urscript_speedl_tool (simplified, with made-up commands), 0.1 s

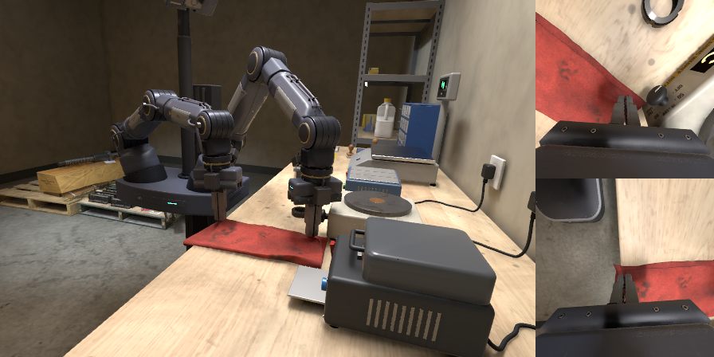R -109 297 711, 6 100 -6, 96 -7 -25, 2. L 112 297 640, 0 100 0, 95 0 30, 3. Camera 321, 1 27 96, 100 -3 0

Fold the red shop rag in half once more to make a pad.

right: speedl(in_tool([-0.001, -0.004, 0.000, 0.00, 0.00, 0.00]), a=5)
right: rq_move(255)
left: speedl(in_tool([0.000, 0.000, 0.000, 0.00, 0.00, 0.00]), a=5)
left: rq_move(242)
